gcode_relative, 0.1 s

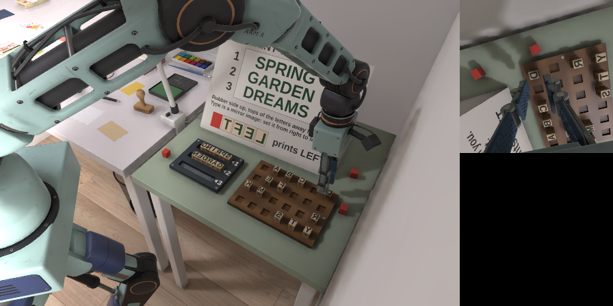R 642 84 67, 6 -8 -100, -71 -70 1, 28. Base. Camera 316 -364 673, 14 69 -71, 98 -21 -1

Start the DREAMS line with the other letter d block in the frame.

G91 G1 X0.6 Y-0.3 Z-0.4
